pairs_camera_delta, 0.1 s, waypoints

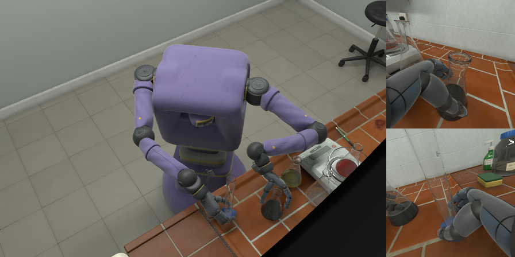R 136 312 1392, 81 35 47, 6 75 -66, 51, tips 17 7 106, 26 74 106, 7 74 106. L 304 276 1374, -15 98 9, -97 -16 18, 73, tips 17 4 106, 26 -84 107, 7 -84 107. Camera 1291, -3 -66 -75

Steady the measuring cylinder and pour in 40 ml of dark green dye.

R: position x=+0 y=+0 z=+0 rotation rx=+0.0 ry=+0.6 rz=-0.2 grip=+1 thumb thumb_x=+0 thumb_y=-1 thumb_z=+0 index index_x=+0 index_y=+0 index_z=+0 middle middle_x=+0 middle_y=+0 middle_z=+0 | L: position x=+2 y=-1 z=-1 rotation rx=-0.4 ry=+0.2 rz=+0.1 grip=+1 thumb thumb_x=+0 thumb_y=+0 thumb_z=+0 index index_x=+0 index_y=+0 index_z=+0 middle middle_x=+0 middle_y=+0 middle_z=+0
